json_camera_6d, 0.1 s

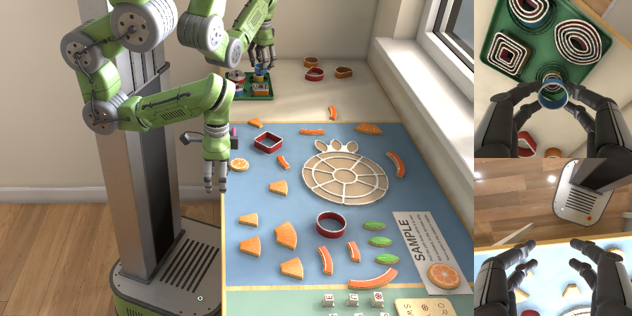R -51 56 1192, -1 80 59, 5 -59 80, 53, tips 18 -34 146, 18 35 146, -18 35 146, -18 -35 147. L 92 -354 1752, -1 80 60, -55 -50 67, 35, tips 18 25 146, 18 -25 146, -18 -25 146, -18 26 146. Base. Camera 825, 2 -80 -60
{"right": {"position": [-0.051, 0.056, 1.192], "rotation": [-0.999, -0.043, 0.033, 0.052, -0.593, 0.803], "gripper": 0.053, "thumb": [0.018, -0.034, 0.146], "index": [0.018, 0.035, 0.146], "middle": [-0.018, 0.035, 0.146], "ring": [-0.018, -0.035, 0.147]}, "left": {"position": [0.092, -0.354, 1.752], "rotation": [-0.837, 0.317, -0.446, -0.547, -0.504, 0.668], "gripper": 0.035, "thumb": [0.018, 0.025, 0.146], "index": [0.018, -0.025, 0.146], "middle": [-0.018, -0.025, 0.146], "ring": [-0.018, 0.026, 0.146]}, "base": [0.000, 0.000, 0.000]}

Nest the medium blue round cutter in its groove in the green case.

{"right": {"position": [-0.051, 0.056, 1.192], "rotation": [-0.999, -0.043, 0.033, 0.052, -0.594, 0.803], "gripper": 0.053, "thumb": [0.018, -0.034, 0.146], "index": [0.018, 0.035, 0.146], "middle": [-0.018, 0.034, 0.146], "ring": [-0.018, -0.034, 0.147]}, "left": {"position": [0.085, -0.349, 1.749], "rotation": [-0.846, 0.306, -0.437, -0.533, -0.509, 0.676], "gripper": 0.031, "thumb": [0.018, 0.024, 0.146], "index": [0.018, -0.023, 0.146], "middle": [-0.018, -0.022, 0.146], "ring": [-0.018, 0.024, 0.145]}, "base": [0.000, 0.000, 0.000]}
